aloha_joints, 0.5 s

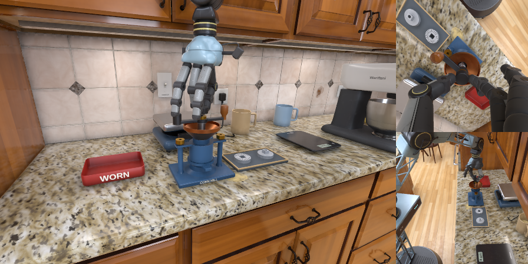R joints -8 34 49 95 -28 63 -80, 565 452 1133, 0 1 -100, -80 59 0, 25, tips 0 -25 175, 30 94 176, 0 23 178, -30 94 176. Torso joints 545. Camera 24 552 1234, 94 -15 -31, -16 -99 2
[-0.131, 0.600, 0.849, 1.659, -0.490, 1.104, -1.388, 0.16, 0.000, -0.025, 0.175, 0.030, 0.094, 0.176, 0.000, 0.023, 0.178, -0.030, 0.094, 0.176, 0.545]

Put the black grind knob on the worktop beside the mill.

[-0.028, 0.687, 1.041, 1.654, -0.635, 1.175, -2.089, 0.07, 0.000, -0.008, 0.168, 0.030, 0.094, 0.176, 0.000, -0.007, 0.165, -0.030, 0.094, 0.176, 0.545]
